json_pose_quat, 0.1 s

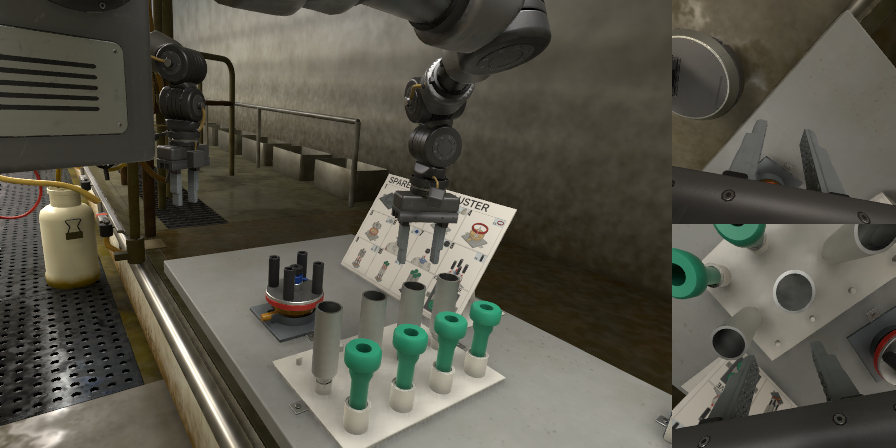R 611 -268 185, -1 0 -100, -68 73 1, 54. L 500 260 214, 0 0 -100, 99 11 0, 35. Base. Camera -111 -530 460, 81 51 -29, 55 -83 7
{"right": {"position": [0.611, -0.268, 0.185], "rotation": [0.002, 0.365, -0.931, -0.003], "gripper": 0.054}, "left": {"position": [0.500, 0.260, 0.214], "rotation": [0.001, -0.668, -0.745, 0.000], "gripper": 0.035}, "base": [0.000, 0.000, 0.000]}

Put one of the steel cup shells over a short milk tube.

{"right": {"position": [0.632, -0.310, 0.179], "rotation": [0.002, 0.324, -0.946, -0.003]}, "left": {"position": [0.500, 0.261, 0.214]}}
